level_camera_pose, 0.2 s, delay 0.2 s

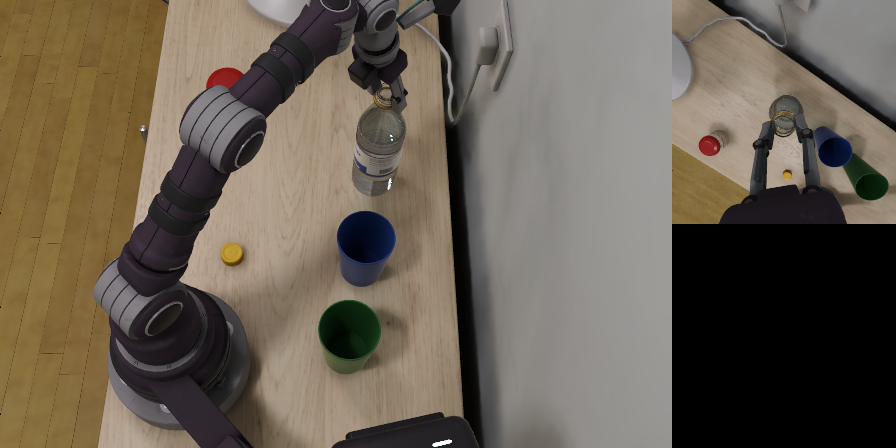R 83 667 500, 18 96 19, 74 0 -67, 26. Camera 879, 3 90 44, 100 -4 0
R521667375518596519574500433026

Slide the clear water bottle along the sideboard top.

R520665374518597519574500433020
